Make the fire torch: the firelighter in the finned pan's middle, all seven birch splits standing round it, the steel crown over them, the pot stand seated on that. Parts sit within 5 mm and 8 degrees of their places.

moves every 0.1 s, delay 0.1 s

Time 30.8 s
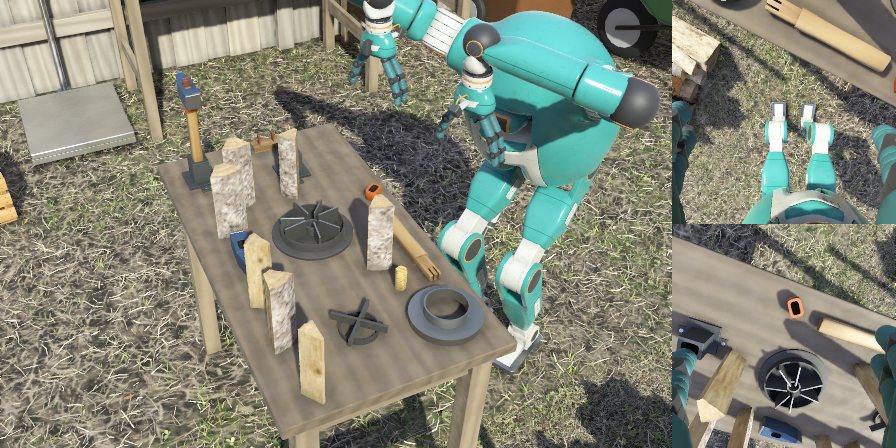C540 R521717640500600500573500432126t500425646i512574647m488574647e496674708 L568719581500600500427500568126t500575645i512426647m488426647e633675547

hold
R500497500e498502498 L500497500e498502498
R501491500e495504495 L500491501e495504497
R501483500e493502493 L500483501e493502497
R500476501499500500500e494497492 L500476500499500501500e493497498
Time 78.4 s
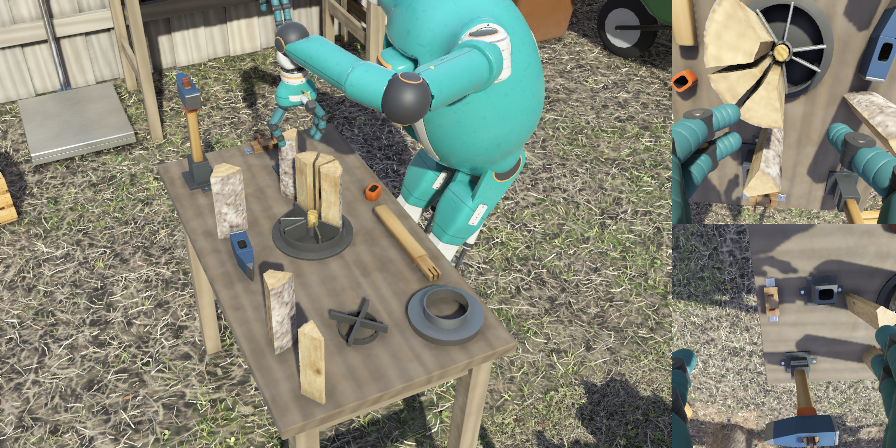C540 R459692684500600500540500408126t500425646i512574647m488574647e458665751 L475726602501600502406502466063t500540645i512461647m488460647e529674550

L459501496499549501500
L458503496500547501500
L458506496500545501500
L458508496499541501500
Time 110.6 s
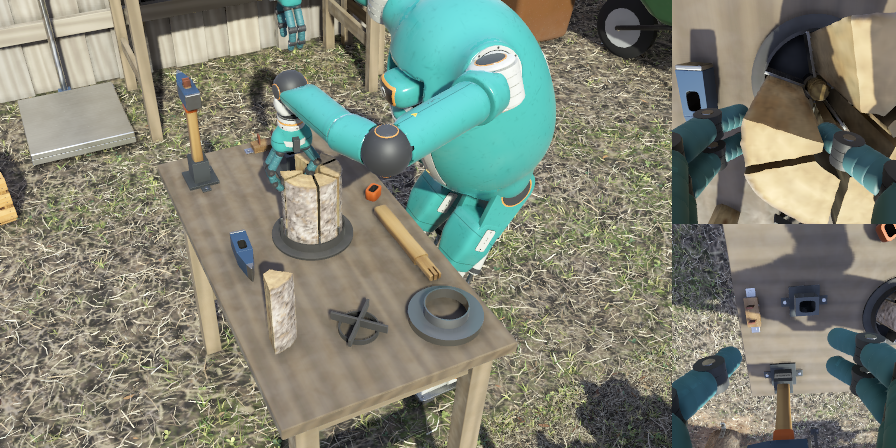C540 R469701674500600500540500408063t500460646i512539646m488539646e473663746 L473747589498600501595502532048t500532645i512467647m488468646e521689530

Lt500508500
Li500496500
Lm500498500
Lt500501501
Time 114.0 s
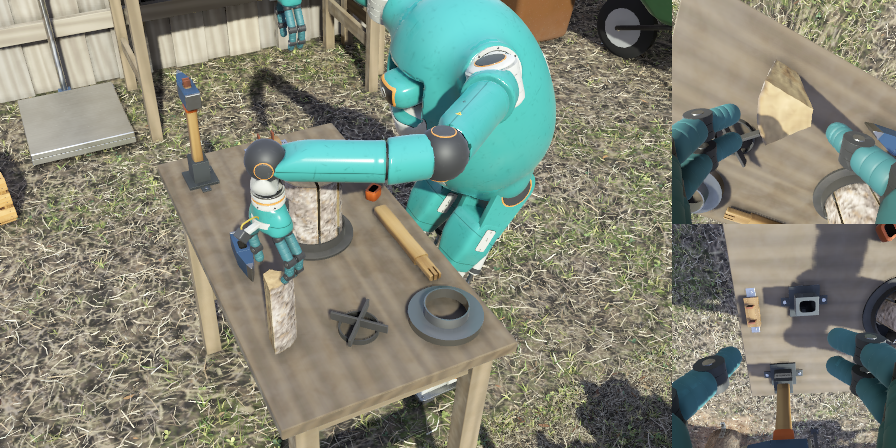C540 R469701674500600500540500408063t500460646i512539646m488539646e473663745 L468737508500600500425500566063t500540646i512461647m488461646e543680514

L500527502
L500521501
L500512500
hold
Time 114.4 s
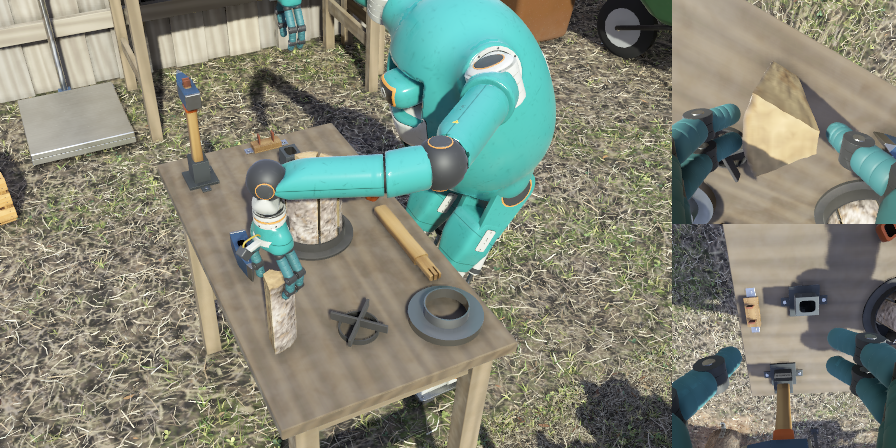C540 R469701674500600500540500408063t500460646i512539646m488539646e473663745 L468747508500600500425499566063t500540646i512461647m488461646e543685513

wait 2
Lt500495500i500505500m500505500
hold
Lt500495500i500505500m500505500
Lt500495500i500505500m500505500
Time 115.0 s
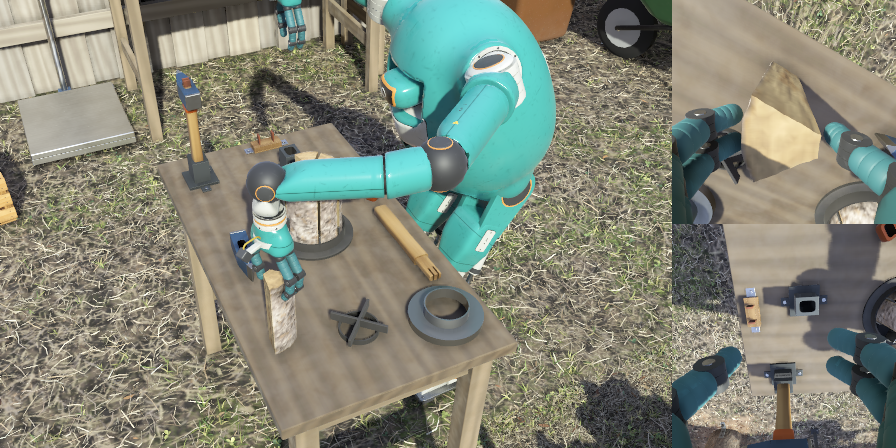C540 R469701674500600500540500408063t500460646i512539646m488539646e473663745 L468748508500600500425500566057t500537646i512463647m488464647e543685513

Lt500495500i500505500m500505500
Lt500494500i500505500m500505500
Lt500494500i500505500m500505500
Lt500494498i500505499m500504499
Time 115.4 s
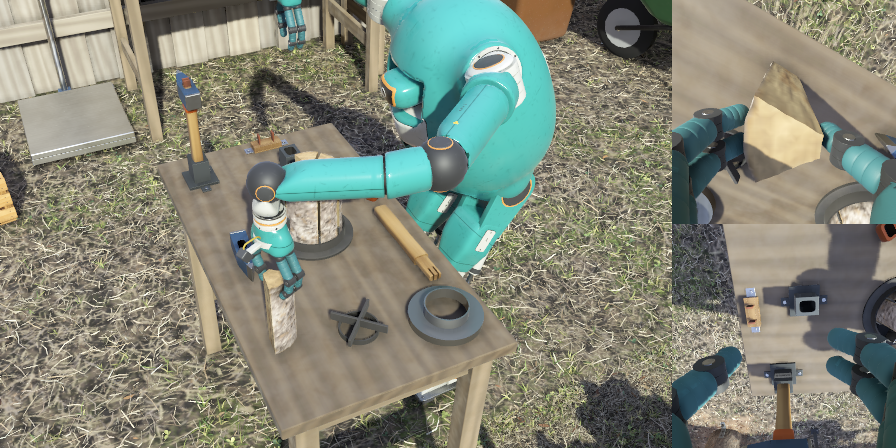C540 R469701674500600500540500408063t500460646i512539646m488539646e473663745 L468748508500600500425500566047t500532646i512468647m488468647e543685513

Lt500480493i500515496m500515496
Lt500468486i500525492m500525492
L500493500t500464484i500529491m500528491
L500481500i500529490m500529490
L500471500
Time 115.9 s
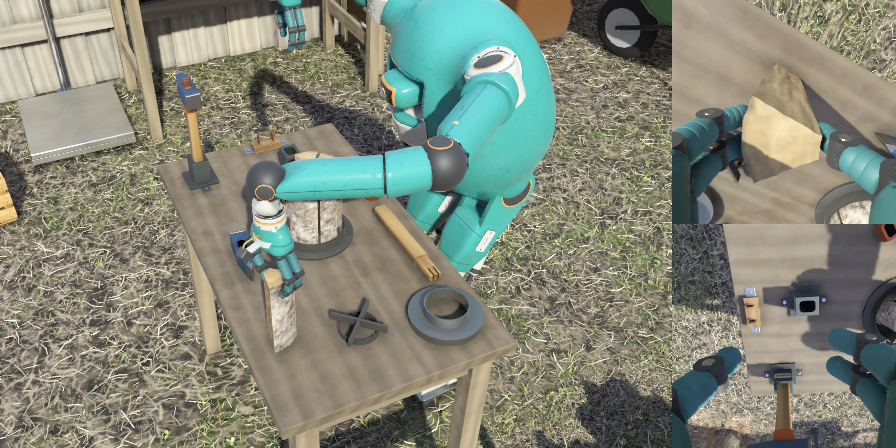C540 R469701674500600500540500408063t500460646i512539646m488539646e473664745 L468746508500600500425500566042t500529645i512469646m488469646e543685513

L499466501
L499472501
L500485500
hold
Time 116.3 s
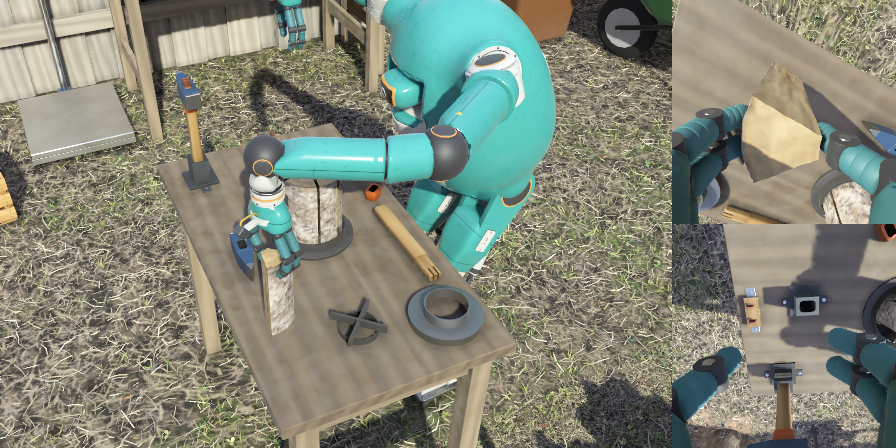C540 R469701674500600500540500408063t500460646i512539646m488539646e473663745 L468734508499600500425499567042t500529645i512469646m488469646e543680514

hold
hold
L496495509500507500500
L492491520500517500500
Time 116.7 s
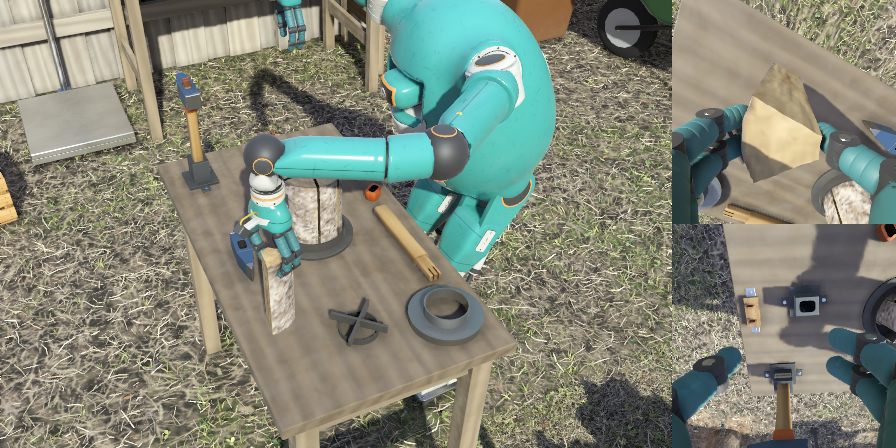C540 R469701674500600500540500408063t500460646i512539646m488539646e473663745 L468734508500600500426500567042t500529645i512469646m488469646e543679514

L486492535500529500500
L482496547500539500500
L479498553501544500500
L479498554501545500500
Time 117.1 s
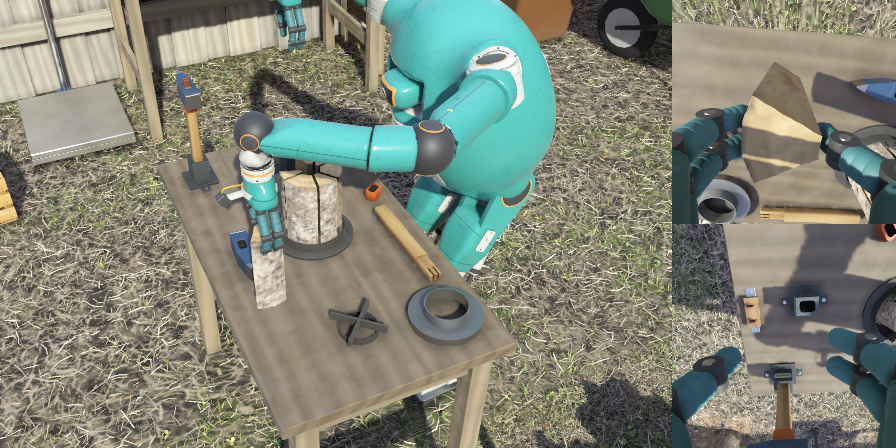C540 R469701674500600500540500408063t500460646i512539646m488539646e473663745 L462731525499600500465500594042t500529645i512469646m488469646e537679517

L481499554501545501500e477499517
L482499554500545501500
L484499553500546501500
L487501554500546500500
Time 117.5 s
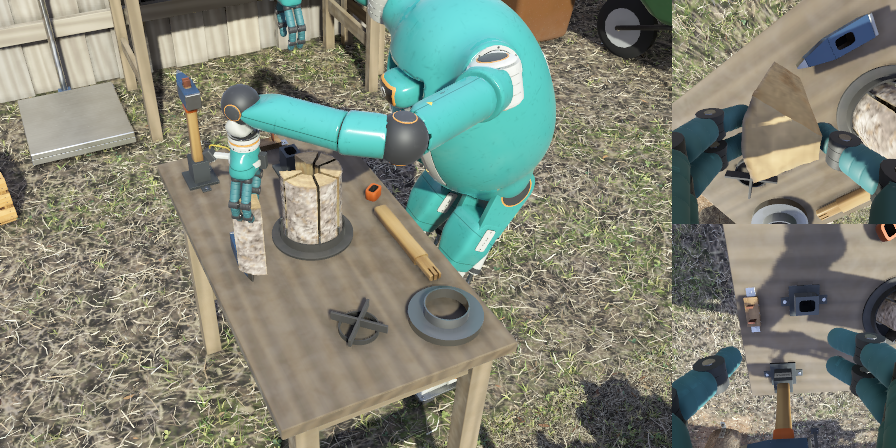C540 R469701674500600500540500408063t500460646i512539646m488539646e473663746 L454731548499600501532500595042t500529645i512469646m488469646e527679524

L492499553500547501500
L498499553501547501500
L503499553501547501500
L506499555500547501500
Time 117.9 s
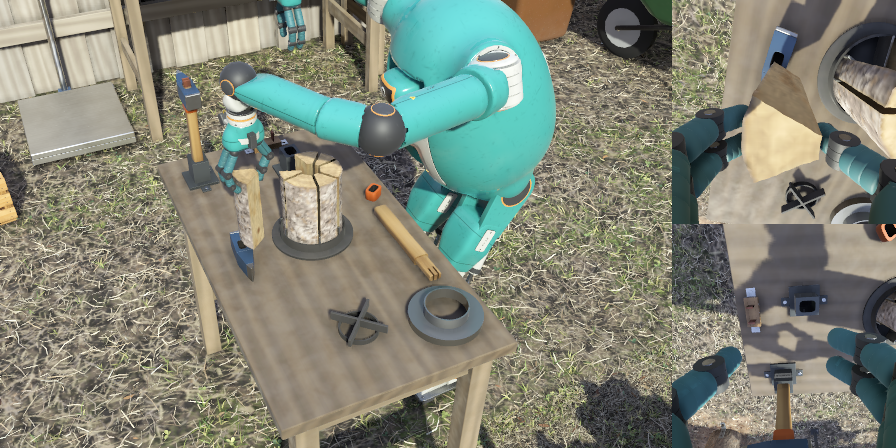C540 R469701674500600500540500408063t500460646i512539646m488539646e473663745 L451731571499600502585500552042t500529645i512469646m488469646e518680533

L506499556500546501500
L508499555500544501500
L514499551500543501500
L521499542500539501500
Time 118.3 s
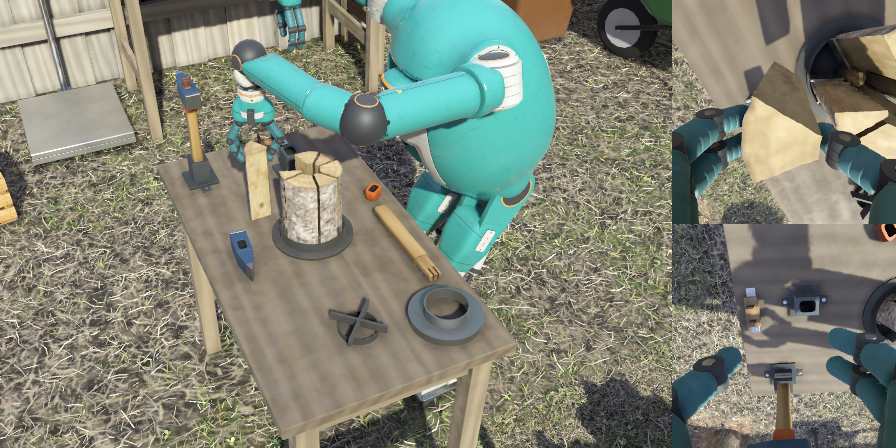C540 R469701674500600500540500408063t500460646i512539646m488539646e473663746 L455731595498600502599502486042t500529645i512469646m488469646e511680542

L526499521500525501500
L527499502501511500500
L517499494
L506499497
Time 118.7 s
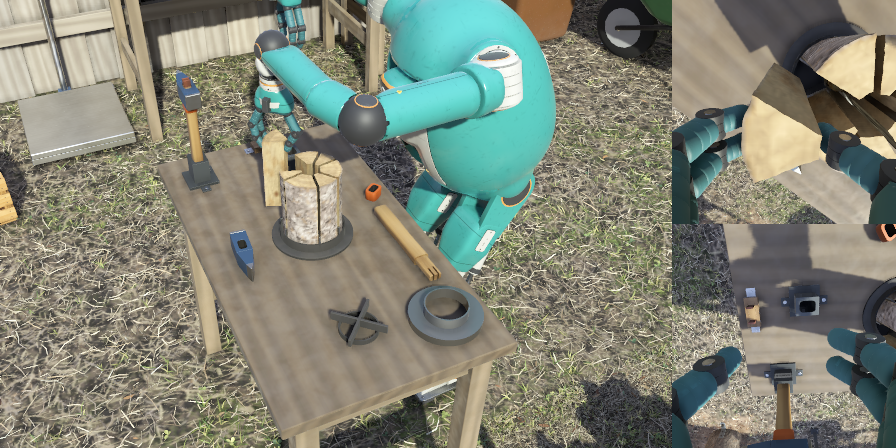C540 R469701674500600500540500408063t500460646i512539646m488539646e473663746 L465731602498600503589503455042t500529645i512469646m488470646e511681542

hold
hold
L504503498499501500500
L509506496498501500500
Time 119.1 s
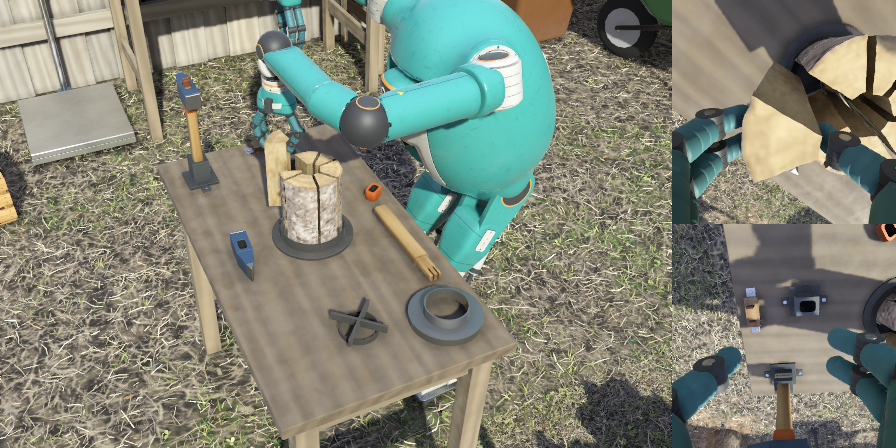C540 R469701674500600500540500408063t500460646i512539646m488539646e473663746 L466731602498600503590503456042t500529645i512469646m488469646e511681541

L511510494
L511511494
L511511495
L509510496
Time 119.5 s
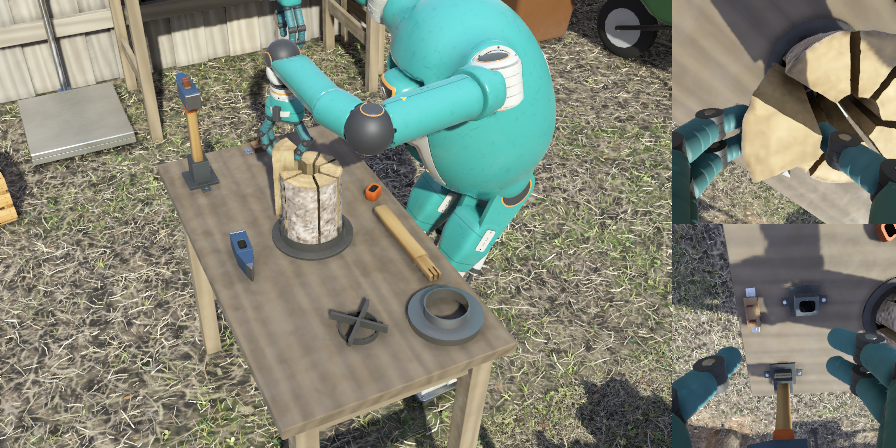C540 R469701674500600500540500408063t500460646i512539646m488539646e473663746 L471735600498600501589502455042t500529645i512469646m488470646e513683538

L507508496
L505506497
L503508499
L501511500
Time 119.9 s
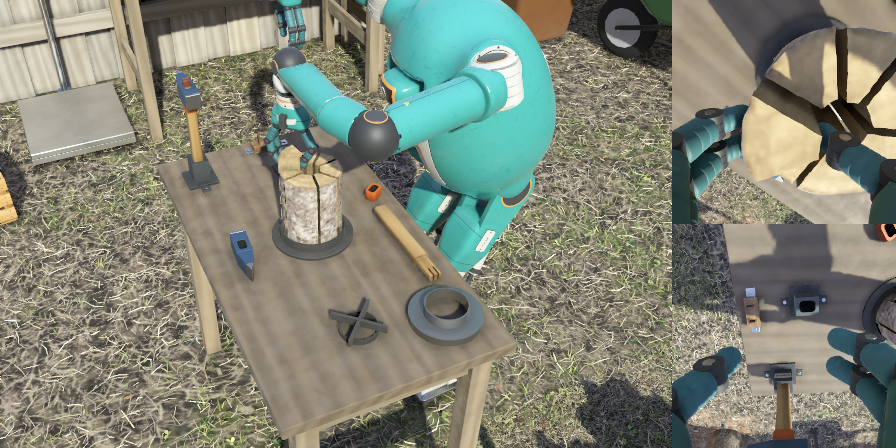C540 R469701674500600500540500408063t500460646i512539646m488539646e473663746 L473739598498600501589502455042t500529645i512469646m488470646e515685536

L501512500
L500512500
L500511500
L500509500
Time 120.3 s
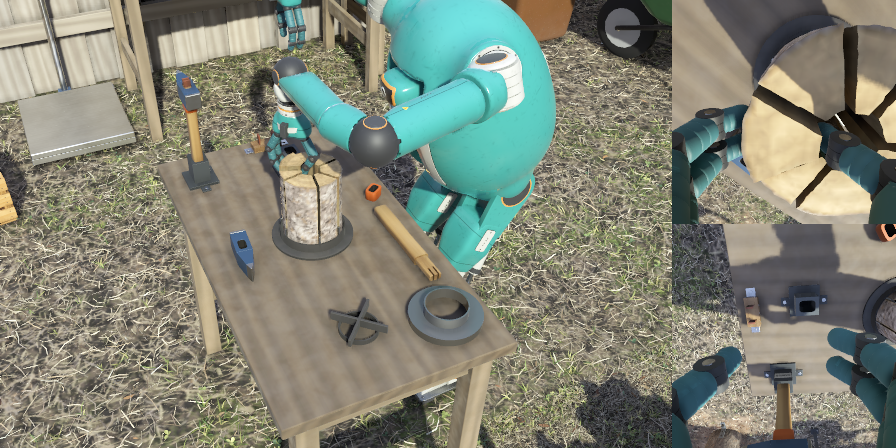C540 R469701674500600500540500408063t500460646i512539646m488539646e473663746 L473745598498600501589502455042t500529645i512469646m488470646e516688535

L500505500
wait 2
Lt500482495i500516497m500516497
Lt500501500i500501500m500501500
Lt500502500i500499500m500499500
Lt500502500i500497500m500497500
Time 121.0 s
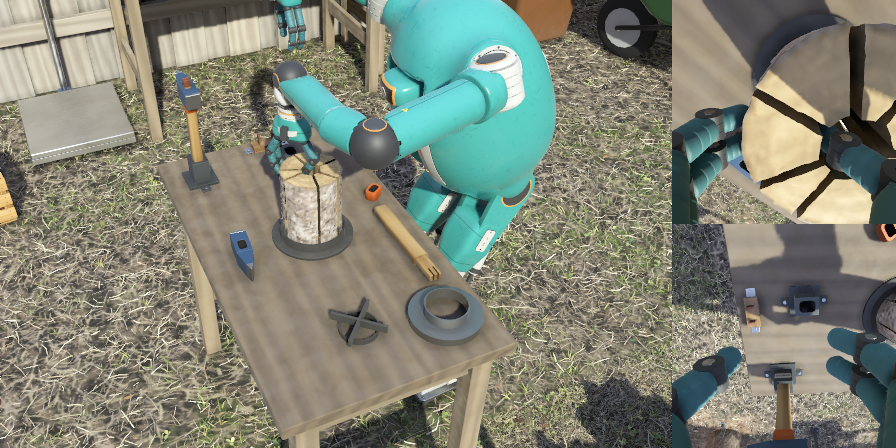C540 R469701674500600500540500408063t500460646i512539646m488539646e473663746 L473746598498600501589502455045t500530645i512468647m488469646e516689535

Lt500503500i500496500m500496500
Lt500508500i500492500m500492500
Lt500509500
Li500496500m500496500
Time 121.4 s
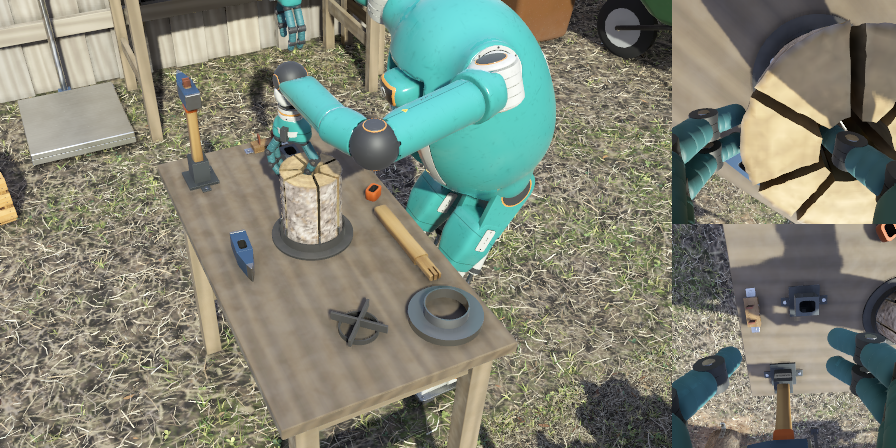C540 R469701674500600500540500408063t500460646i512539646m488539646e473663746 L473747598498600501589502455055t500536645i512463647m488463646e516689535

Lt500503501
hold
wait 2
L500493500
L500480500
